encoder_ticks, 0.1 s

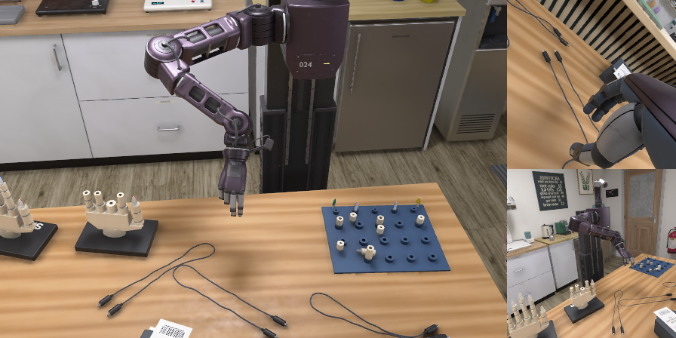R joints 94 61 -117 114 38 -58 85, 511 -256 1022, 4 -3 -100, 98 -19 5, 35, tips 13 16 104, 20 64 105, 5 63 105, -8 34 55, -18 33 50. Torso joints 788. Base. Camera 1409 -302 1877, -77 7 -63, 9 100 0
3121,2744,714,3346,2484,1385,3019,35,13,16,104,20,64,105,5,63,105,-8,34,55,-18,33,50,788,0,0,2048

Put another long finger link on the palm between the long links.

3093,2629,738,3325,2489,1339,3082,37,13,14,104,20,63,105,5,65,105,-8,34,56,-18,33,50,788,0,0,2048
